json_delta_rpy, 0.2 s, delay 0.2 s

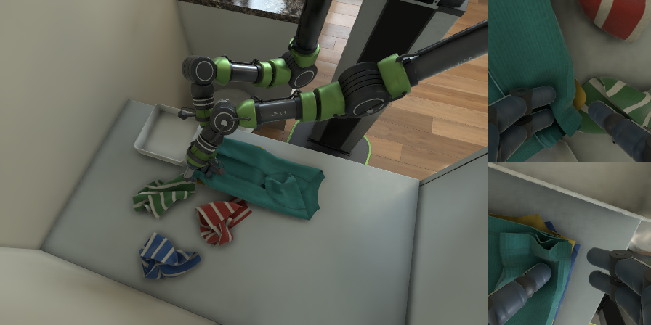R 392 -418 64, 0 0 -100, -87 -50 0, 33, tips 0 -26 146, 12 24 147, -12 24 147. L 544 -382 66, 26 -11 -96, 89 -37 29, 29, tips 0 25 145, 12 -21 145, -12 -21 145. Base. Camera 709 -109 831, -32 -20 -93, -43 90 -5

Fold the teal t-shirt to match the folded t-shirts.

{"right": {"position": {"x": -0.6, "y": -0.5, "z": 0.8}}, "left": {"position": {"x": 0.8, "y": -0.3, "z": 1.0}, "rotation": {"roll": 0.2, "pitch": 0.9, "yaw": 0.2}, "grip": 0.30, "index": {"index_x": 0.0, "index_y": -1.0, "index_z": 0.0}, "middle": {"middle_x": 0.0, "middle_y": -1.3, "middle_z": 0.4}}}
